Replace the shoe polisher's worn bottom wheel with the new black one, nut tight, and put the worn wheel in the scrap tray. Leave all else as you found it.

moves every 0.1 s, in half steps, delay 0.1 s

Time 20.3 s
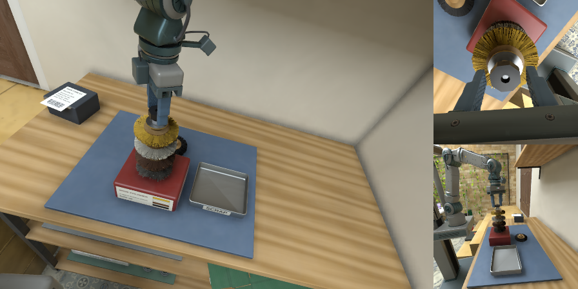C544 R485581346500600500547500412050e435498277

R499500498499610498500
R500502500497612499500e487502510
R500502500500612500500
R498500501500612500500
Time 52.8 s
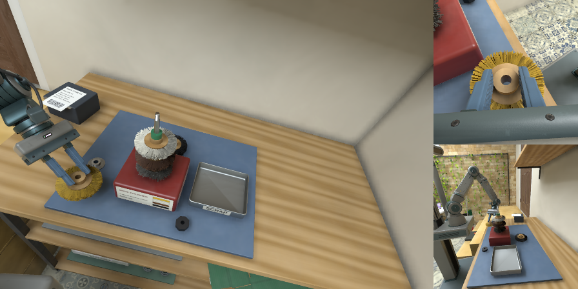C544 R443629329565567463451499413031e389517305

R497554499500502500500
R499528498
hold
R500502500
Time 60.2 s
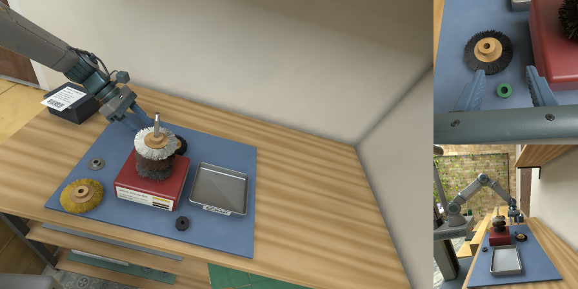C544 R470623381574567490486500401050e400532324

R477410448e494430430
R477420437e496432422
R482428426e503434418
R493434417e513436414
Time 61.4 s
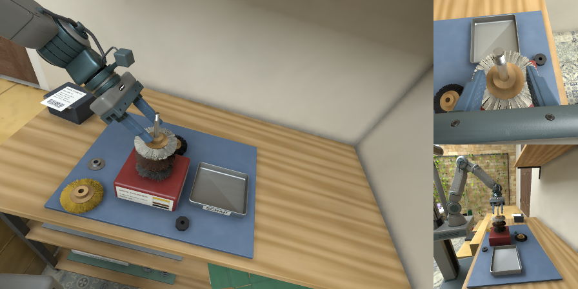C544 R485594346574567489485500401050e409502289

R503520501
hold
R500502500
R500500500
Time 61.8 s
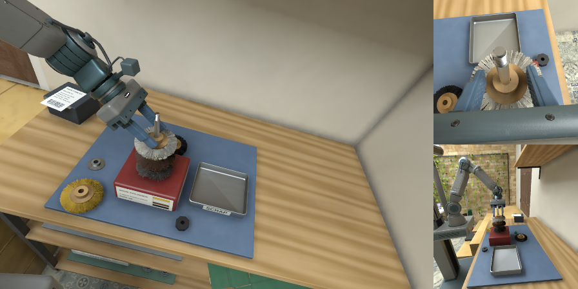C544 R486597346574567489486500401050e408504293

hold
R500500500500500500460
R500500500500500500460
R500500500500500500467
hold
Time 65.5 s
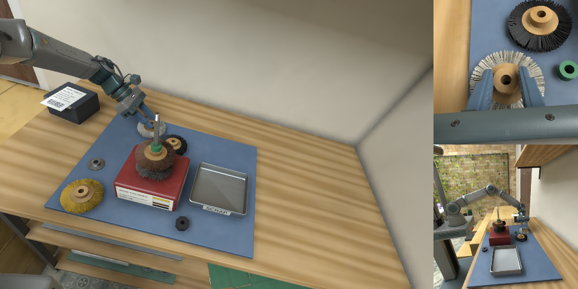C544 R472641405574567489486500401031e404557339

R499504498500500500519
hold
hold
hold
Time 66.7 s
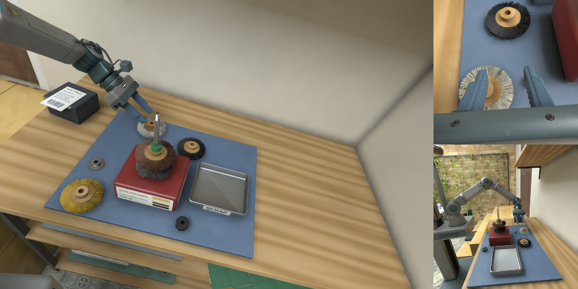C544 R468624393574567490486500401044e400540330

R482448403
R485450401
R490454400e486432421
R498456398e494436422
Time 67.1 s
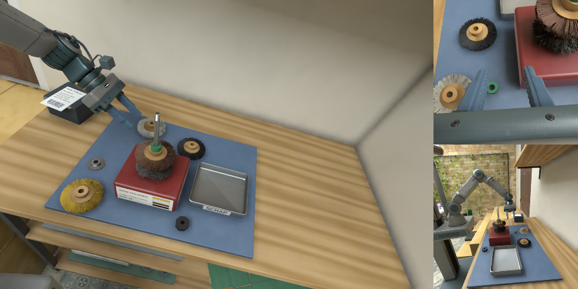C544 R464613372574567490486500401044e395523315

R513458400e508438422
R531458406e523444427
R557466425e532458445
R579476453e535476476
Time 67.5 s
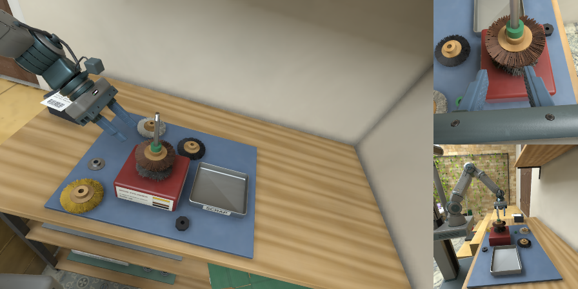C544 R468604352574567490486500401044e396510298

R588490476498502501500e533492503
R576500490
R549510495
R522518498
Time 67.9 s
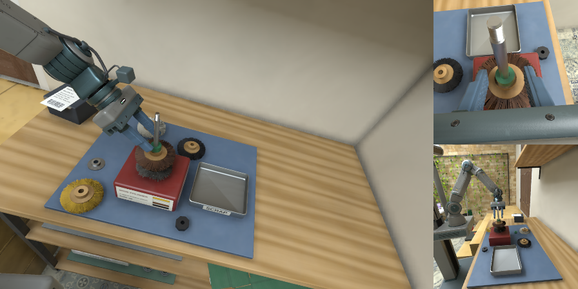C544 R485602347573567489485499401044e403507296

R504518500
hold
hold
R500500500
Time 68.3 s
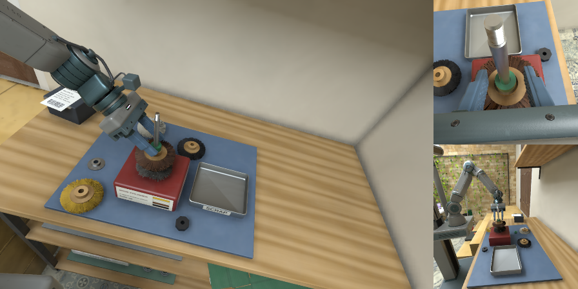C544 R486605346573567489485499401044e403509299

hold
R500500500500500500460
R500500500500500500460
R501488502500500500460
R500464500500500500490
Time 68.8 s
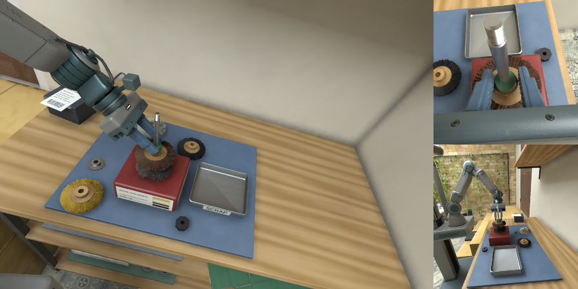C544 R486605347573567489486500401025e403509299

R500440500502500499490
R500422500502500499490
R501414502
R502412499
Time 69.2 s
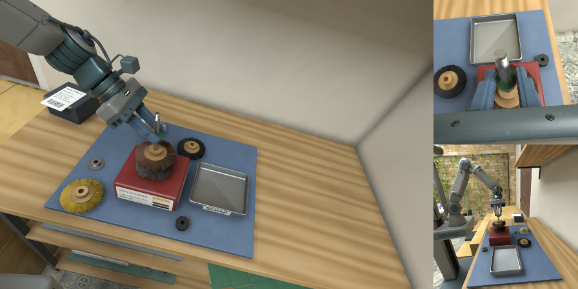C544 R486592347574567489486500401025e408502288

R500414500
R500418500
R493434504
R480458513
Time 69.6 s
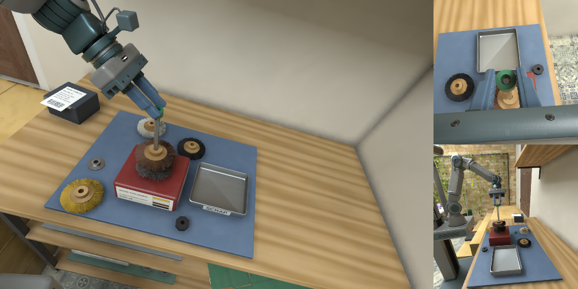C544 R486574346573567489485500401025e412498278

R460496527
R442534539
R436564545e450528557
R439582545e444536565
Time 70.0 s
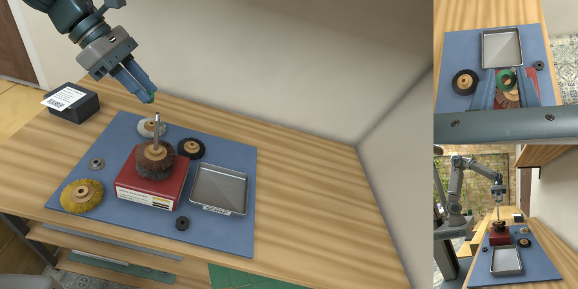C544 R479573351574567489485500401025e409499281

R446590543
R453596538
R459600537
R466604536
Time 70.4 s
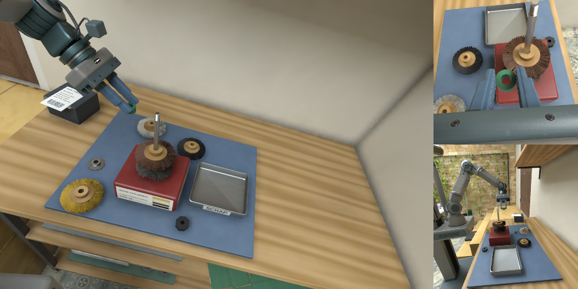C544 R467592361574567489485500401025e398508296

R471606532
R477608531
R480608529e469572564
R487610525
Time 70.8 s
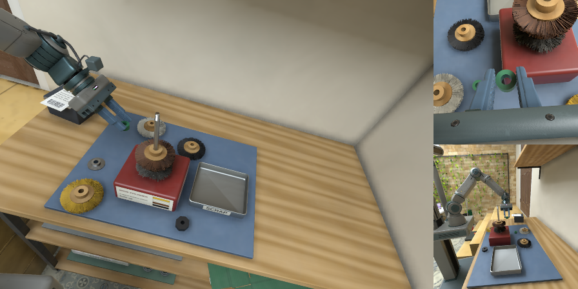C544 R460615368574567489485500401025e391521311

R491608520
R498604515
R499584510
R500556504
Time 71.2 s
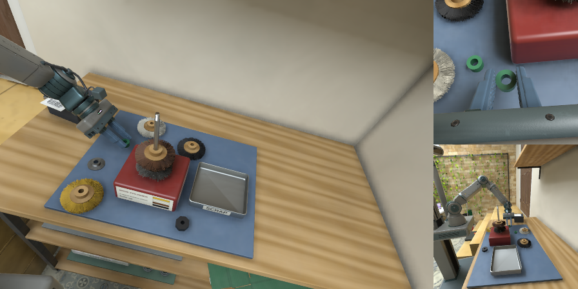C544 R458640373574567489486500401025e386540325

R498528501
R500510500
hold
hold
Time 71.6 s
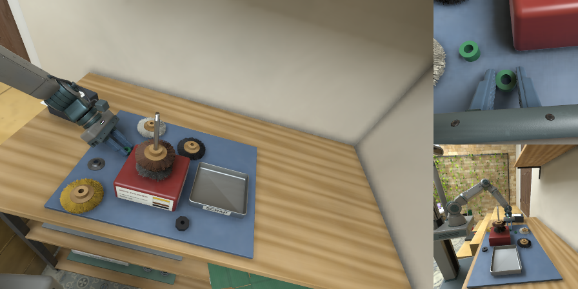C544 R458645373574567489486500401025e386542327

R500504500500500500519
hold
hold
hold
R500490500
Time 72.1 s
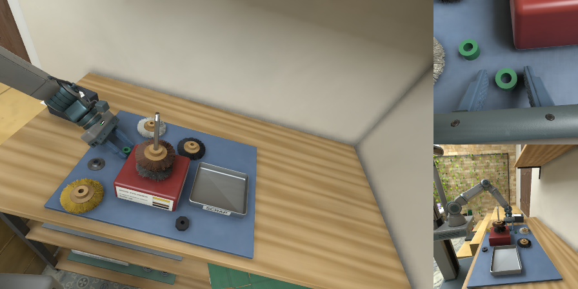C544 R458646373574567489486500401044e386543327

R500478500
R501454497501500502506
R499428494
R499412487
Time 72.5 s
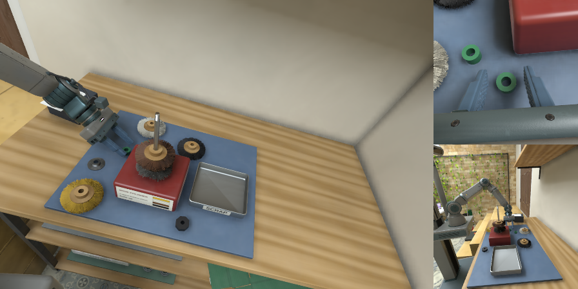C544 R458639373573567490486500401050e388536323

R501406476e505434447
R505406466
R508408455
R516416446
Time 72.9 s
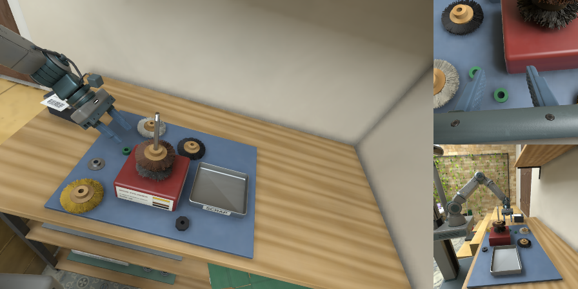C544 R458622368573567490486500401050e389525314

R525424438
R538438436
R558456438
R576478448
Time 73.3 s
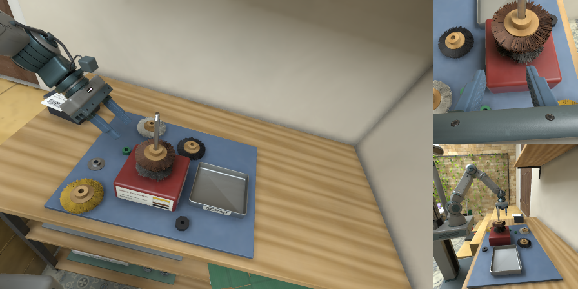C544 R463606356573567490486501401050e394511299

R588500464
R583514479
R569516490
R545518496e505514527
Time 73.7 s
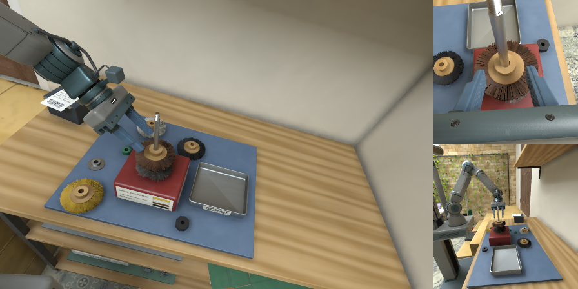C544 R482605347573567489485500401050e402508299

R519520500e494516525
R503518501
hold
R499502498
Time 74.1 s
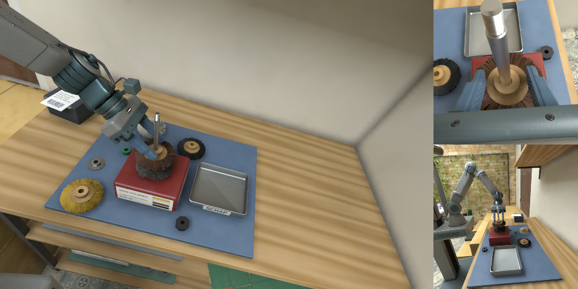C544 R486608347573567489485500401050e401510302

hold
hold
R501500502500500500460
R501500502500500500460
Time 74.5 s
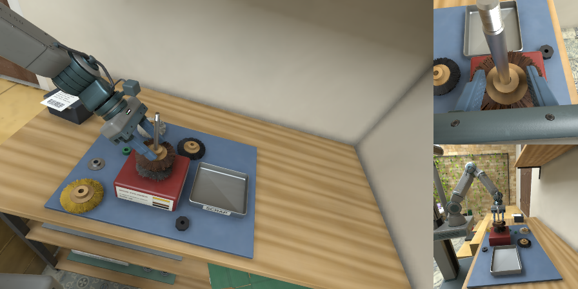C544 R486608347573567489486500401050e401511302

R500500500500500500464
hold
R500484500
R500454500
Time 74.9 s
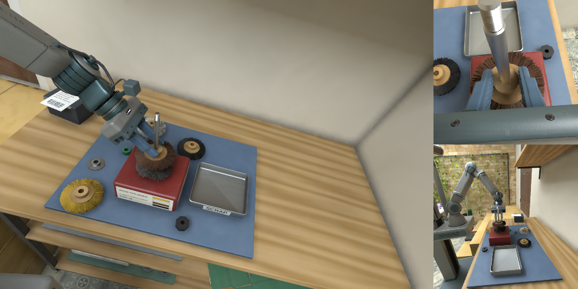C544 R486608347574567489486500401031e401511302

R500424500
R500404500
R501396502
R501394502
